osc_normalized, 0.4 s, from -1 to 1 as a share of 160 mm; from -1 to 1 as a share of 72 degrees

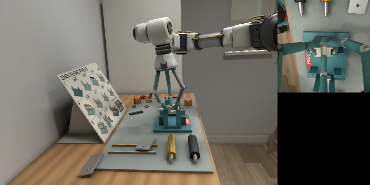R 431 -152 112, -9 2 -100, 76 -64 -9, 25, tips 0 -18 199, 15 8 199, -19 10 199. Base. Camera 556 721 379, -1 -97 -23, -100 2 -6

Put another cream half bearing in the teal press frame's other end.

[-0.009, 0.005, -0.037, -0.011, -0.078, 0.000, 0.88, 0.000, 0.000, 0.000, 0.000, 0.000, 0.000, 0.000, 0.000, 0.000, 0.000, 0.000, 0.000]
